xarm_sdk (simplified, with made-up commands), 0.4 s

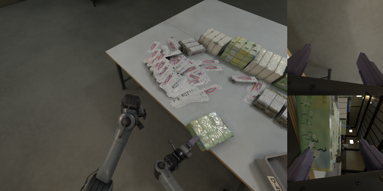R 282 -363 103, 37 -92 -13, 21 -5 98, 94. L 463 -20 252, 0 0 -100, 0 100 0, 94. Base. Camera 226 -15 914, 49 -12 -86, -23 -97 0
right.set_servo_cartesian([282.3, -363.2, 102.7, 97.6, 10.1, 23.5])
right.set_gripper_position(850)
left.set_servo_cartesian([463.0, -19.7, 252.4, 180.0, 0.0, 180.0])
left.set_gripper_position(850)
base.move(0.0, 0.0, 0.0)

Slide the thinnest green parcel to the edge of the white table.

right.set_servo_cartesian([312.2, -389.5, 150.1, 107.6, 21.0, 29.8])
left.set_servo_cartesian([462.5, -19.8, 252.3, 180.0, 0.0, 180.0])
